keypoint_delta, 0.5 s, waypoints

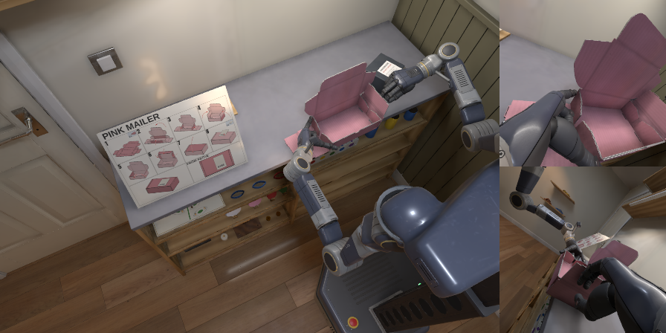R 465 1032 818, -46 87 -18, -80 -50 -33, 16, tips 16 36 121, 23 67 124, 6 67 123, -10 40 64, -21 39 57. L 229 1091 713, 81 44 40, 47 -6 -88, 93, tips 18 23 119, 24 -130 111, 5 -40 64, -10 -38 60, -20 -39 55. Base. Camera 1961, -4 88 47, 100 4 0

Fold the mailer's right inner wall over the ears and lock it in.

R439513472555521520496504496t499479504i501511501m500514503r500501502l500500502 L500509503495498507514498482t500497501i500504503m500500500r500500499l499499503 B500500500
